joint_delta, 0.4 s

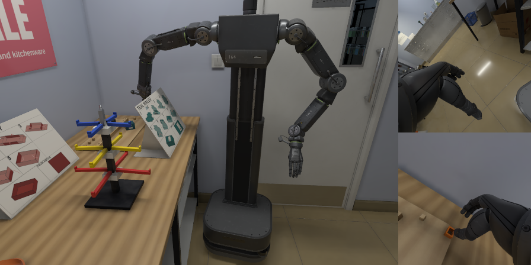R joints -19 84 -88 66 -76 19 -20, -118 -690 890, 2 -17 -98, -99 -14 0, 36, tips 13 15 105, 20 63 106, 5 64 105, -8 34 55, -18 33 50. L joints -14 46 -67 82 -59 -39 123, 170 267 712, 0 0 -100, -100 0 0, 81, tips 13 10 103, 18 -89 104, 3 -90 105, -11 -90 102, -24 -88 86. Torso joints 914. Base. Camera 1314 106 1386, -88 -25 -39, -27 96 -2

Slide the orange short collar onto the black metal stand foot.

R509444522382704577239501t500500500i500500500r500500501l500500500 L500499500499500500500500t500500500 B500500500
